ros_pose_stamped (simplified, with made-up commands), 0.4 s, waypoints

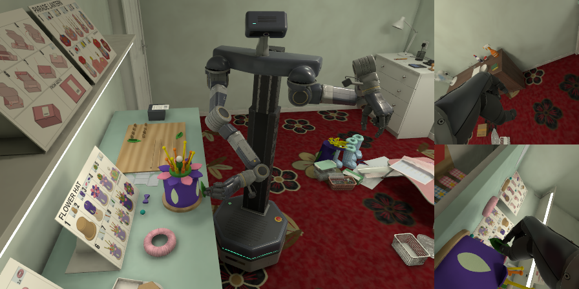R 574 -21 939, 21 -97 -14, 98 21 0, 0, tips 15 38 125, 16 55 126, 6 43 72, -10 41 64, -21 40 58. L 302 520 1219, 0 0 -100, -64 -77 0, 26, tips 15 -18 125, 15 -75 126, 6 -44 74, -10 -40 66, -22 -39 60. Base. Camera 1380 404 1730, -77 -36 -53, -43 90 0
right_pose: {position: {x: 0.5735, y: -0.0211, z: 0.9389}, orientation: {x: 0.475, y: 0.589, z: -0.410, w: 0.510}}
right_gripper: {position: 0.0000}
right_thumb: {thumb_x: 0.0154, thumb_y: 0.0382, thumb_z: 0.1246}
right_index: {index_x: 0.0160, index_y: 0.0554, index_z: 0.1261}
right_middle: {middle_x: 0.0064, middle_y: 0.0435, middle_z: 0.0722}
right_ring: {ring_x: -0.0096, ring_y: 0.0407, ring_z: 0.0645}
right_little: {little_x: -0.0215, little_y: 0.0395, little_z: 0.0579}
left_pose: {position: {x: 0.3019, y: 0.5202, z: 1.2186}, orientation: {x: 0.940, y: -0.341, z: 0.003, w: 0.001}}
left_gripper: {position: 0.0261}
left_thumb: {thumb_x: 0.0147, thumb_y: -0.0184, thumb_z: 0.1246}
left_index: {index_x: 0.0148, index_y: -0.0752, index_z: 0.1255}
left_middle: {middle_x: 0.0064, middle_y: -0.0438, middle_z: 0.0744}
left_ring: {ring_x: -0.0096, ring_y: -0.0399, ring_z: 0.0659}
left_little: {little_x: -0.0217, little_y: -0.0390, little_z: 0.0597}
base: {forward: 0.0000, left: 0.0000, turn_left: 0.000}

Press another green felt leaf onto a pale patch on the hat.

right_pose: {position: {x: 0.5609, y: -0.0216, z: 0.9248}, orientation: {x: 0.469, y: 0.576, z: -0.421, w: 0.520}}
right_thumb: {thumb_x: 0.0155, thumb_y: 0.0397, thumb_z: 0.1242}
right_index: {index_x: 0.0161, index_y: 0.0539, index_z: 0.1257}
right_middle: {middle_x: 0.0065, middle_y: 0.0435, middle_z: 0.0732}
right_ring: {ring_x: -0.0097, ring_y: 0.0408, ring_z: 0.0637}
right_little: {little_x: -0.0214, little_y: 0.0395, little_z: 0.0589}
left_pose: {position: {x: 0.3020, y: 0.5201, z: 1.2185}, orientation: {x: 0.940, y: -0.341, z: 0.003, w: 0.001}}
left_gripper: {position: 0.0265}
left_thumb: {thumb_x: 0.0148, thumb_y: -0.0180, thumb_z: 0.1245}
left_index: {index_x: 0.0147, index_y: -0.0751, index_z: 0.1255}
left_middle: {middle_x: 0.0064, middle_y: -0.0438, middle_z: 0.0738}
left_ring: {ring_x: -0.0096, ring_y: -0.0399, ring_z: 0.0656}
left_little: {little_x: -0.0215, little_y: -0.0390, little_z: 0.0597}
